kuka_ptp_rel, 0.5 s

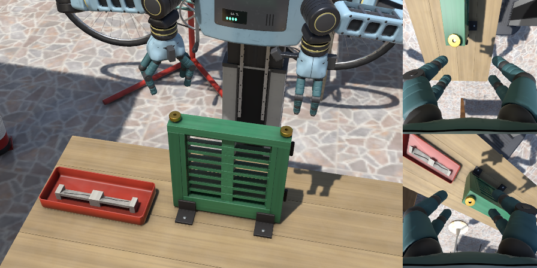R joints 101 48 -78 116 -75 104 128, 398 -154 1176, 1 1 -100, -54 84 0, 70, tips 18 -43 131, 19 43 131, -19 42 131, -19 -42 131. L joints 99 53 -76 119 -75 105 -110, 392 175 1174, 1 0 -100, -100 -1 -1, 69, tips 19 43 131, 19 -43 131, -19 -42 131, -19 42 131. Torso joints 781. Base. Camera 1379 158 1987, -70 -17 -69, -22 98 -2

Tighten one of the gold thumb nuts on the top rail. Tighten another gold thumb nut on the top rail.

R: PTP_REL {A1 -0.17, A2 9.66, A3 4.34, A4 11.03, A5 5.11, A6 1.51, A7 -13.04}
R: GRIP(70.4)
L: PTP_REL {A1 1.37, A2 7.62, A3 2.39, A4 9.53, A5 5.10, A6 0.60, A7 17.94}
L: GRIP(69.8)
L: SET_middle({middle_x 0.0, middle_y -1.1, middle_z -0.2})
L: SET_ring({ring_x 0.0, ring_y 1.1, ring_z -0.2})
